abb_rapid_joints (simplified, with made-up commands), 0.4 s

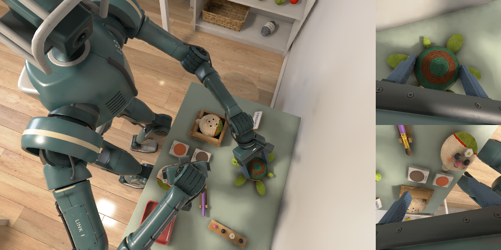R joints 56 58 -54 124 95 -91 -49, 343 -171 139, -13 34 -93, -94 -35 0, 110. L joints 55 1 -62 66 -140 58 11, 592 -106 36, 45 -43 -78, -70 -72 0, 82. Torso joints 356. Base. Camera 385 -348 946, -7 37 -93, 99 17 0
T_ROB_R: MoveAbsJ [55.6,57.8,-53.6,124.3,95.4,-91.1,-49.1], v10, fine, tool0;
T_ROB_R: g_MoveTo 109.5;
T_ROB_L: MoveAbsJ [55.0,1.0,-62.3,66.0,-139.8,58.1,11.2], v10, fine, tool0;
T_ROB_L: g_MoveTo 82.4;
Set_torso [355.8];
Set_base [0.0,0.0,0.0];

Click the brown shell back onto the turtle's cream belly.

T_ROB_L: MoveAbsJ [55.1,1.2,-62.3,66.4,-139.8,58.4,11.3], v10, fine, tool0;
T_ROB_L: g_MoveTo 95.1;
Set_base [-0.1,0.1,0.0];
